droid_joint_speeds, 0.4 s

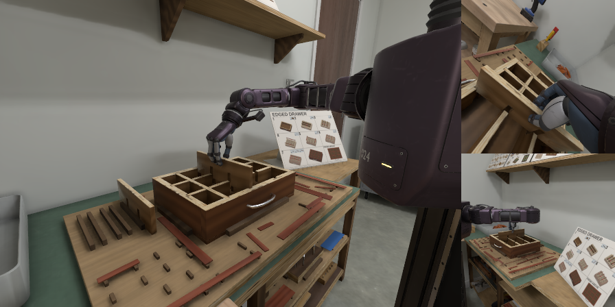R joints 100 83 -102 123 98 -50 -12, 411 -236 149, 0 2 -100, 65 76 2, 7, tips 13 29 104, 20 48 106, 5 49 105, -9 36 47, -18 35 42. Torso joints 601. Base. Camera 318 347 322, 11 -96 -25, -99 -11 0

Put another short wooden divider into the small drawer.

[-0.04, 0.01, -0.02, 0.01, -0.05, 0.06, -0.01, 1.00, 0.000, 0.000, 0.000, 0.000, 0.000, 0.000, 0.000, 0.000, 0.000, 0.000, 0.000, 0.000, 0.000, 0.000, 0.000, 0.000, 0.000, 0.000, 0.000]
